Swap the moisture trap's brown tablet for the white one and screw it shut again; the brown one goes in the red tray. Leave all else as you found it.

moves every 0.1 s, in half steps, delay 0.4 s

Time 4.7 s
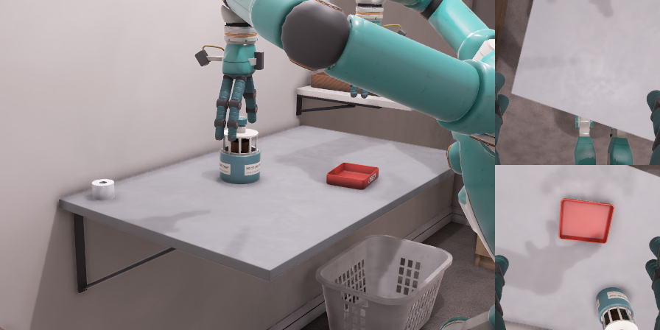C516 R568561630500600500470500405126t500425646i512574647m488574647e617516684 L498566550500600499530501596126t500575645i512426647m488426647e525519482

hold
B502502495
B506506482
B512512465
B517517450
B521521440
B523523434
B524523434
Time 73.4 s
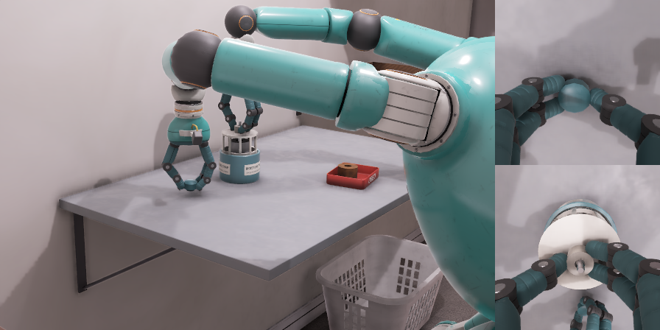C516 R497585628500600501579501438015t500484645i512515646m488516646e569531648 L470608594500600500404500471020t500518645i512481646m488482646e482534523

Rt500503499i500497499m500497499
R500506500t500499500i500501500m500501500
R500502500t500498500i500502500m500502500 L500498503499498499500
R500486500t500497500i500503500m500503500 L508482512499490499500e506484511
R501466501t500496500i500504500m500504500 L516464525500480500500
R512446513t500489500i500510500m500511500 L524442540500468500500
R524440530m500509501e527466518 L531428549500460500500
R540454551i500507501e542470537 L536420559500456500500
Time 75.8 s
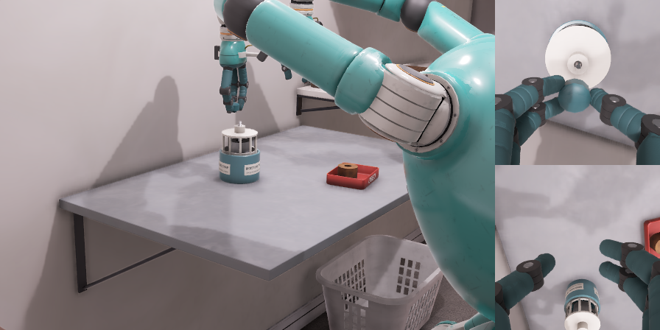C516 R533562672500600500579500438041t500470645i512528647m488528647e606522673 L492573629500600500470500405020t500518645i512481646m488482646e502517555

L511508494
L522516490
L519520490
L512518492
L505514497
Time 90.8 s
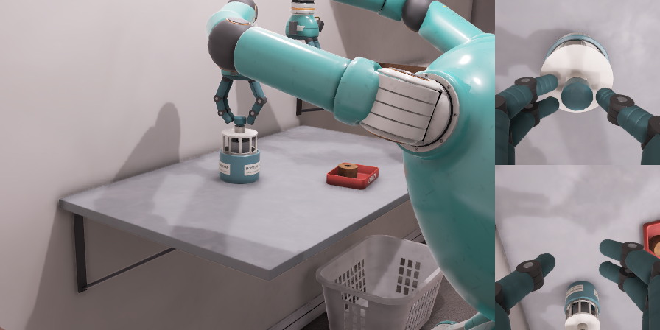C516 R534562673500600500579500438041t500470645i512528647m488528647e606522673 L496579627500600500596500472035t500526645i512474647m488475646e495531554

L500500500499386499500
L500500500499386499500
L499500501500386500500e504484498
L499500501500388500500
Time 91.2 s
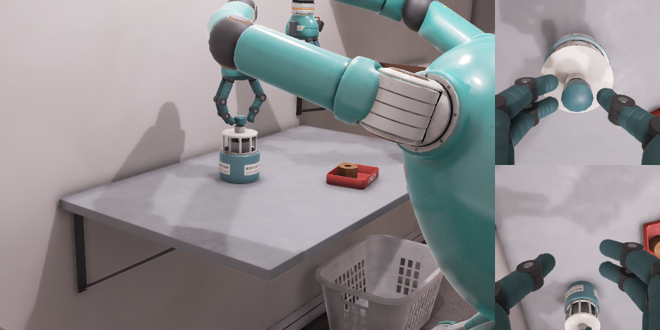C516 R534562673500600500579500438041t500470645i512528647m488528647e606522673 L496579628500600500585500552035t500527645i512474647m488474646e496530554

L500498500500388500500
L500500500499386499500
L499500499499386499500
L499500499500386500500
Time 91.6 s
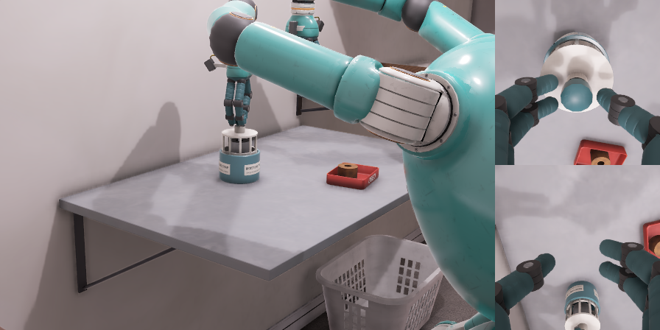C516 R534562673500600500579500438041t500470645i512528647m488528647e606522673 L496580628500600500517500598035t500527645i512474647m488474646e496528554

L499500499500388500500
L500500500499388499500
L500500500499386499500e507484501
L500500500500386500500
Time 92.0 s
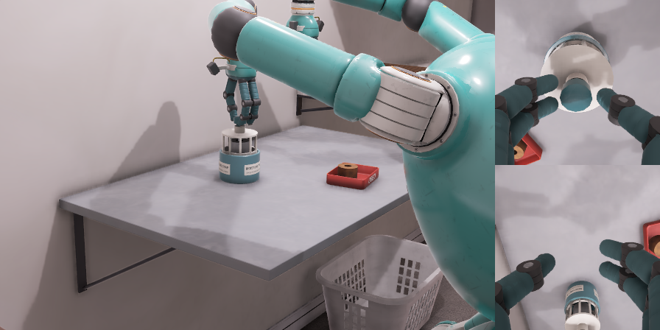C516 R534562673500600500579500438041t500470645i512528647m488528647e606522673 L496579628500600500439500579035t500527645i512474647m488474646e497526554

L499500499500386500500
L500500497499386499500
L500500500500388500500
L500500500500390500500
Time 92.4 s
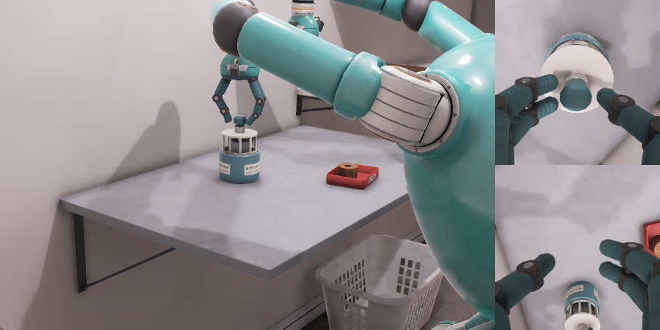C516 R534562673500600500579500438041t500470645i512528647m488528647e606522673 L496579628500600500400500507035t500527645i512474647m488474646e498523553

L500500500500406500500
L501500499500428500500
L501500499500460500500
hold
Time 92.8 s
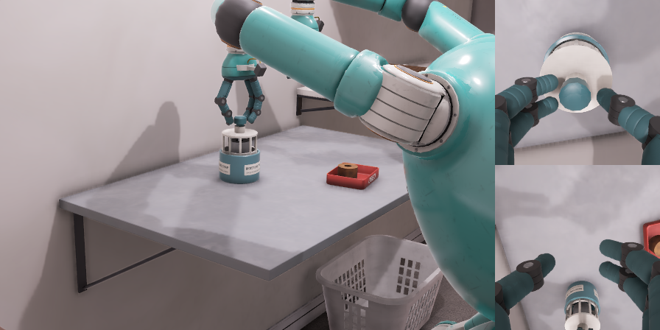C516 R534562673500600500579500438041t500470645i512528647m488528647e606522673 L496579627500600500428500431035t500527645i512474647m488474646e498520553

hold
L499500501500500500500
hold
hold
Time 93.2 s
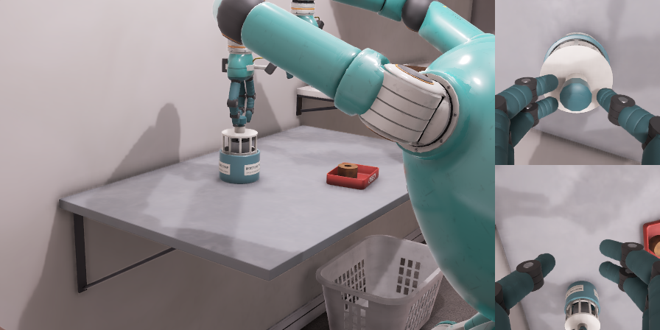C516 R534562673500600500579500438041t500470645i512528647m488528647e606522673 L496579627499600500473500404035t500527645i512474647m488474646e499519553

L501502499t500496500i500505499m500504500
L503502500t500495500i500506499
L500502500t500495500m500504500
L500502500500504500500t500495500i500505500m500504500
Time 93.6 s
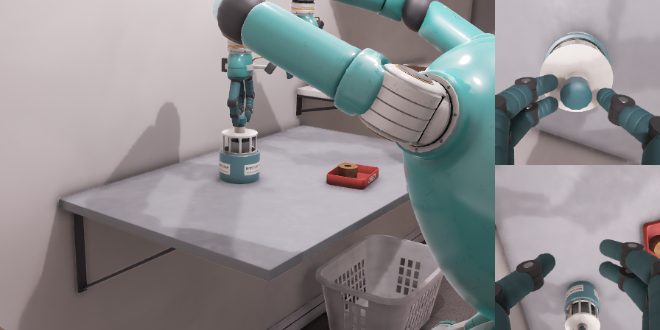C516 R534562673500600500579500438041t500470645i512528647m488528647e606522673 L496579627499600500474500403035t500527645i512474647m488474646e499519553

L500502500500526500500t500495500i500504500m500504500
L500502500500554500500t500499500m500504500
L499504501500584500500t500495498i500504499m500503499
L499504501500604500500t500485494i500511496m500509497
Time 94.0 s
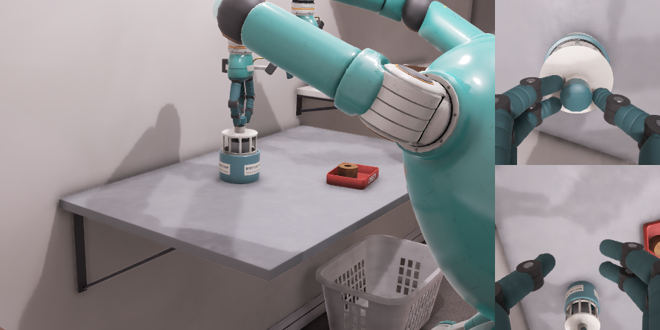C516 R534562673500600500579500438041t500470645i512528647m488528647e606522673 L496580627499600500474500404026t500522645i512479646m488478646e499519553

L499504501500612500500t500476489i500518493m500515494e497510500
L500504500500612500500t500476488i500519492m500516493
L501504501500612500500t500476488i500521492m500518493
L501504501500614500500
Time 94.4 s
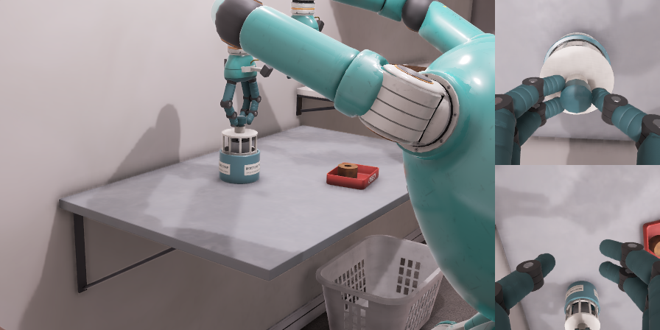C516 R534562673500600500579500438041t500470645i512528647m488528647e606522673 L496580627500600500433500426022t500520645i512481647m488482646e498521553

L501502501501614501500t500477489
L503502500501614501500i500520492
L503502500500614500500
L503502500499614501500
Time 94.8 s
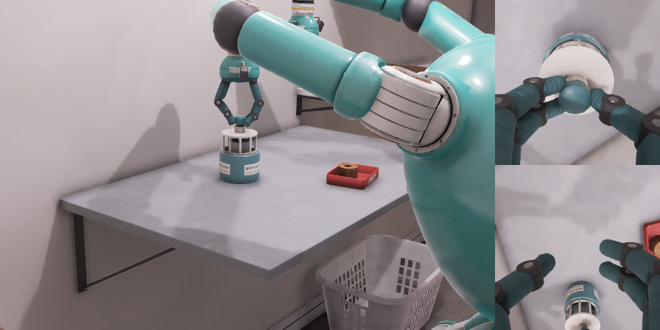C516 R534562673500600500579500438041t500470645i512528647m488528647e606522673 L496581628500600500400500499018t500517644i512482646m488483645e497523553

L503502500501614501500
L501502499501614501500e497504497
L501502499500612500500
L501502499500612500500
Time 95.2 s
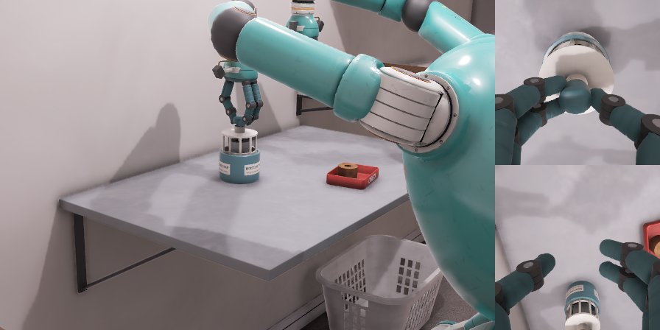C516 R534562673500600500579500438041t500470645i512528647m488528647e606522673 L496581628500600500433500574018t500517644i512482646m488483645e496526553

L501502499501614501500
L500502497501614501500
L500502497500614500500
L499504499500614500500
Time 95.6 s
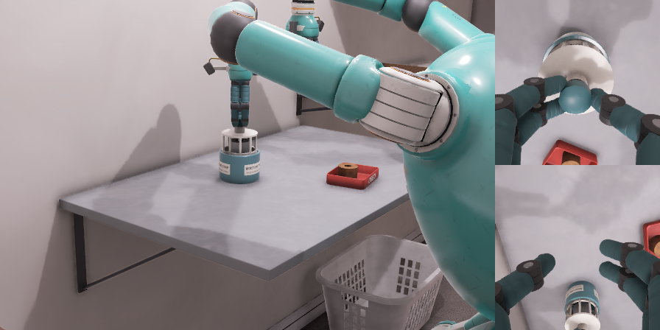C516 R534562673500600500579500438041t500470645i512528647m488528647e606522673 L496581628500600500510500600018t500518644i512482646m488483645e496528554

L499502499501612501500
L499502499501612501500
L499502499500614500500e499504499
L499502499500614500500
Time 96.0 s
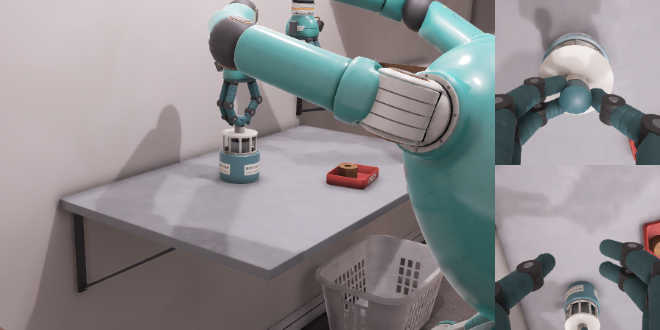C516 R534562673500600500579500438041t500470645i512528647m488528647e606522673 L497581628500600500581500559018t500518644i512482646m488483645e496530554

L497502500501614499500
L497502500501614499500
L497502500500612500500
L499502501501610501500m500516494
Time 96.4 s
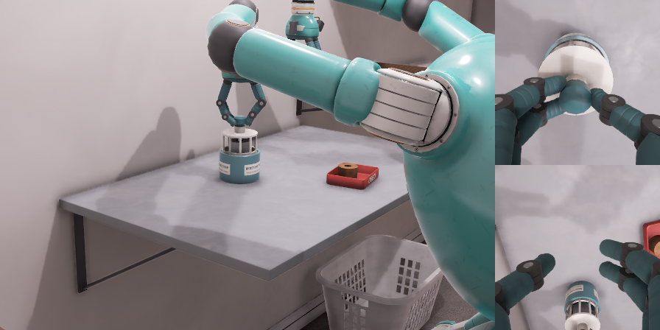C516 R534562673500600500579500438041t500470645i512528647m488528647e606522673 L497581627500600500598500479018t500518644i512482646m488483645e495532554

L499502501500594500500
L499502501500572500500
L499502501500540500500
L499502501500514500500
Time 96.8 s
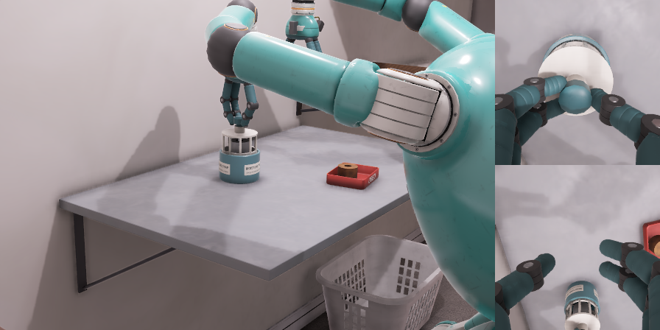C516 R534562673500600500579500438041t500470645i512528647m488528647e606522673 L496581627500600500551500414018t500518644i512483646m488484645e495533554

hold
L501502501500500500500
hold
hold
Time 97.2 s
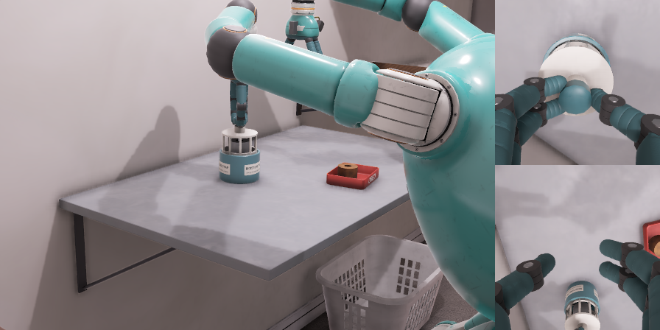C516 R534562673500600500579500438041t500470645i512528647m488528647e606522673 L496581627500600500509500400018t500517644i512482646m488483645e494534554

Lt500482492i500516494m500512496
L500500503t500494498i500505499m500504499
Lt500501500i500499500m500499500
L500498500500494500500t500502500i500498500m500498500
L500498500500472500500t500502500i500497500m500497500
L500498500500444500500t500503500i500496500m500496500e501490499
L501496501500416500500t500506500i500494500m500494500
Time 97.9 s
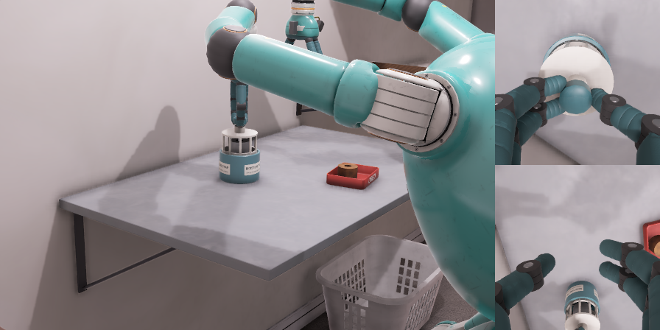C516 R534562673500600500579500438041t500470645i512528647m488528647e606522673 L496581627500600500508500400019t500519645i512482646m488483645e494534554

L501496501500398500500t500506500m500495501
L501498501499390499500t500504500i500497500m500496501
L500498500499388499500
L500498500500386500500
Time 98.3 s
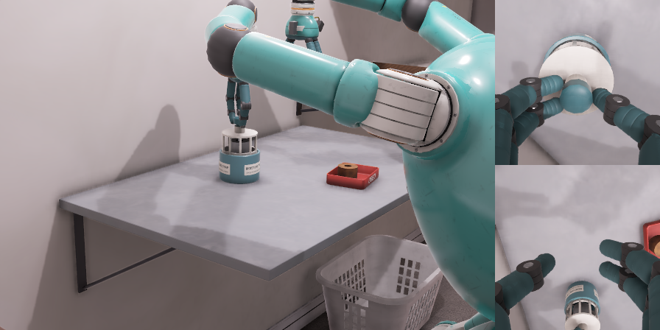C516 R534562673500600500579500438041t500470645i512528647m488528647e606522673 L496580627500600500536500407027t500522645i512478646m488479646e495534554

L500498500500386500500
L500498500500388500500e503484500
L500500500499388499500
L500500500500386500500
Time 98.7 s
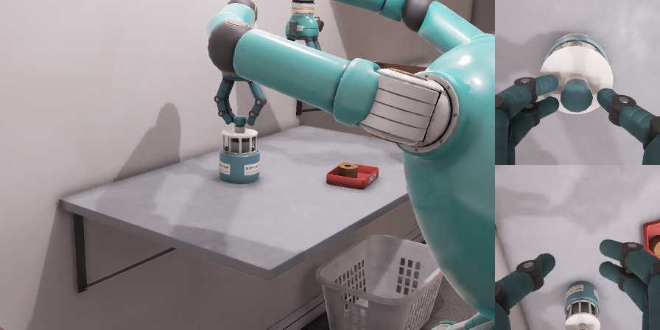C516 R534562673500600500579500438041t500470645i512528647m488528647e606522673 L496580627500600500593500462035t500527645i512474646m488475646e495532554

L499500501500386500500
L499498501500386500500
L499500501499386499500
L500500500499388499500
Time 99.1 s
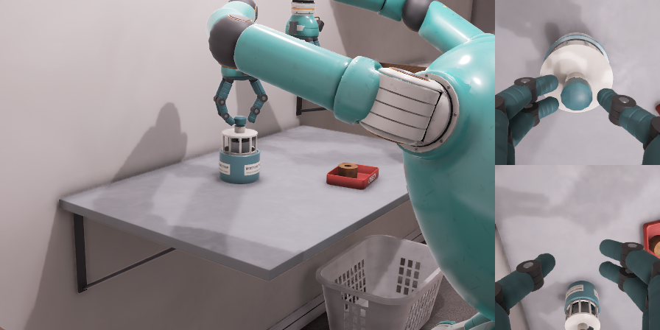C516 R534562673500600500579500438041t500470645i512528647m488528647e606522673 L496580627500600500590500543036t500527645i512474646m488475646e495530554

L500500500500388500500
L500500500500388500500
L499500501500386500500
L499500501499386499500e507482498
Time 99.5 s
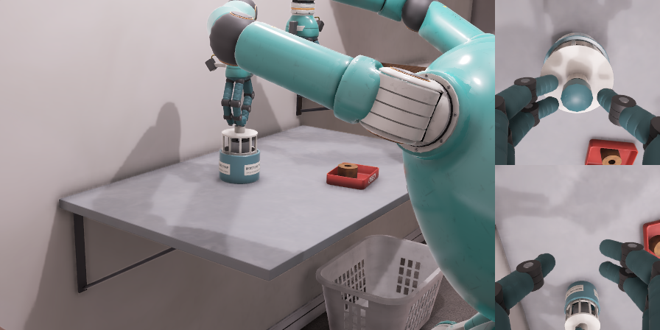C516 R534562673500600500579500438041t500470645i512528647m488528647e606522673 L496580628500600500528500596036t500527645i512474646m488475646e496528554

L500500500499386499500
L499500499500388500500
L499502499500388500500
L499500499499386499500
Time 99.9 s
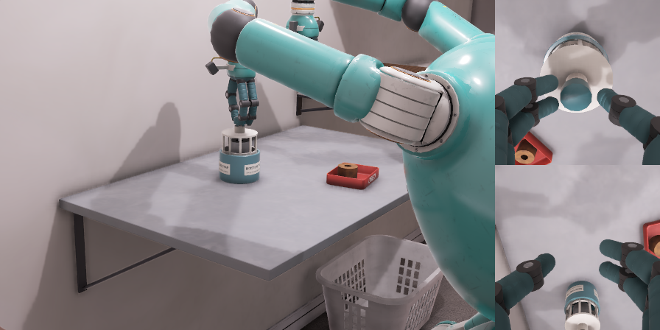C516 R534562673500600500579500438041t500470645i512528647m488528647e606522673 L496580628500600500447500585036t500527645i512474646m488475646e496527554

L500498500499386499500
L501500499500388500500
L501500499500388500500
L499500499500386500500
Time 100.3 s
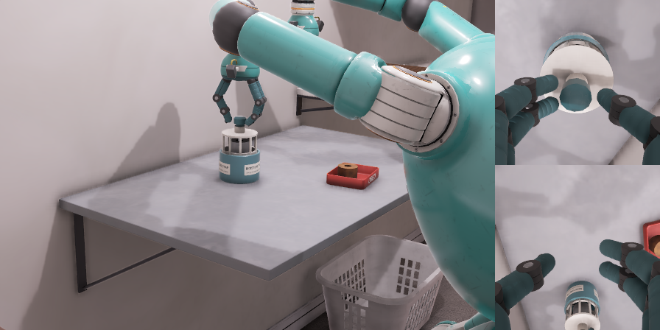C516 R534562673500600500579500438041t500470645i512528647m488528647e606522673 L496580628500600500402500518036t500527645i512474646m488475646e497524553

L500500500500390500500
L501500499499406499500
L501500499499428499500
L500500500500460500500
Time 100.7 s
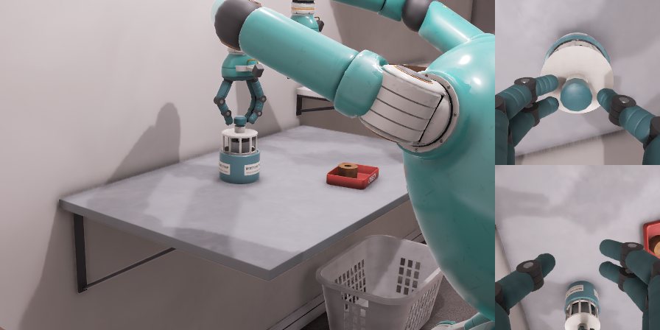C516 R534562673500600500579500438041t500470645i512528647m488528647e606522673 L496580627500600500421500439036t500527645i512474646m488475646e498521553

L500500500500486500500
hold
hold
L499502501t500497500i500504500m500504500
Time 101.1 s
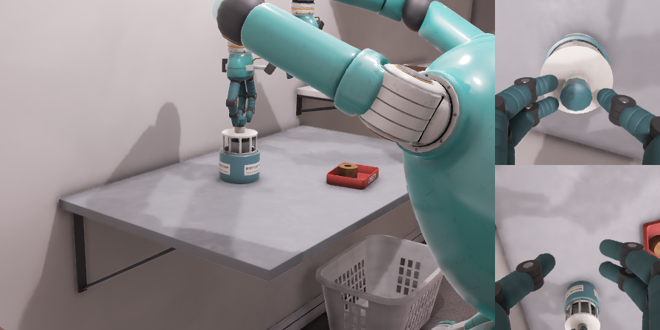C516 R534562673500600500579500438041t500470645i512528647m488528647e606522673 L496580627500600500471500404036t500527645i512474646m488475646e499519553

Lt500491500m500505500
L499504501t500496500i500504500
L500504500500504500500t500496500i500504500m500505500
L500502500501528501500t500501500i500504500m500504500
L500500500501556501500i500504500e499500499
